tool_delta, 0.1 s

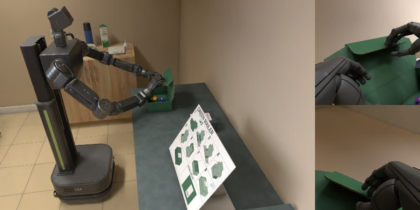R 11 734 1470, 84 10 53, 11 -99 1, 21, tips 12 23 104, 18 56 105, 3 56 105, -10 57 101, -23 58 91. L -29 798 1581, 47 63 -62, -72 68 15, 46, tips 13 -11 102, 18 -70 105, 3 -70 106, -11 -70 102, -23 -72 92. Base. Camera 1662, -2 53 85, 100 3 0

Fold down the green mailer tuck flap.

R509514481501500501527t500485500i500515500m500515500r499514501l500513501 L499501502500500500534t498525499i500485500m500485500r500486500l500489497 B500500500
